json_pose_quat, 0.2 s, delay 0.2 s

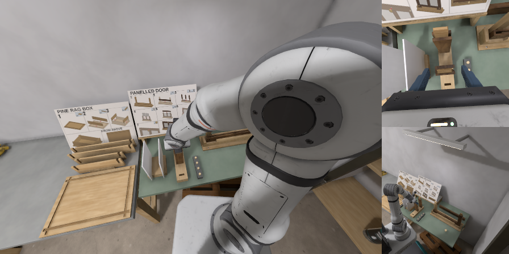R 371 243 212, 39 9 -92, 24 -97 1, 72. Base. Camera 3 155 766, 68 4 -73, 6 -100 0
{"arm": {"position": [0.371, 0.243, 0.212], "rotation": [0.022, -0.972, -0.120, -0.203], "gripper": 0.072}, "base": [0.000, 0.000, 0.000]}

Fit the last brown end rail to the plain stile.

{"arm": {"position": [0.381, 0.245, 0.178], "rotation": [0.026, -0.972, -0.119, -0.202], "gripper": 0.032}}
